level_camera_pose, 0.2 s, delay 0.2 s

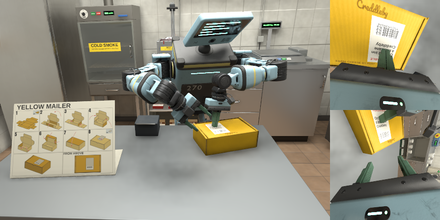R 137 407 879, 71 68 16, 66 -73 16, 70. L 220 486 1010, -13 98 -13, -96 -15 -23, 0. Base. Camera 583, -1 37 93, 100 4 0
R534602470571568516566427516070 L555621503487598487404485477000 B500500500

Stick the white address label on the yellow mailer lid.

R534602470571568517566427516070 L556621498487598487404484477005
